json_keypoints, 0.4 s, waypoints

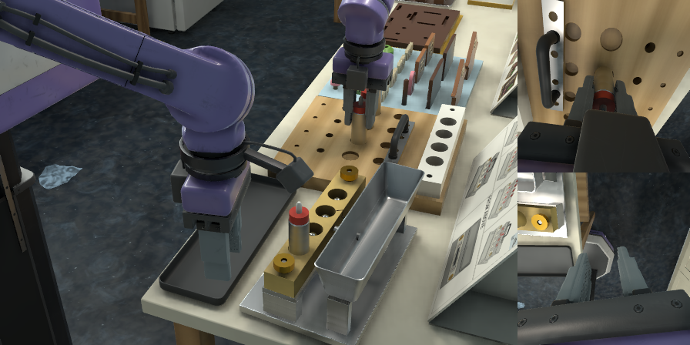R 521 -77 196, 0 1 -100, 36 -93 -1, 37. L 424 460 76, 0 0 -100, -98 -21 0, 27. Base. Camera 901 -550 724, -47 68 -57, 83 55 -3
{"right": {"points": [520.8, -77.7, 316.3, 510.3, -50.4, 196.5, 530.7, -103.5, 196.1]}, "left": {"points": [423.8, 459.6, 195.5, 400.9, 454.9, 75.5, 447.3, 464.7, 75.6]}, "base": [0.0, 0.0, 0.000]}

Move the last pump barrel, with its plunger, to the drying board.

{"right": {"points": [521.0, -77.9, 316.2, 510.5, -50.7, 196.4, 530.9, -103.7, 196.0]}, "left": {"points": [423.5, 460.0, 193.4, 392.5, 453.3, 73.3, 455.4, 466.6, 73.5]}}
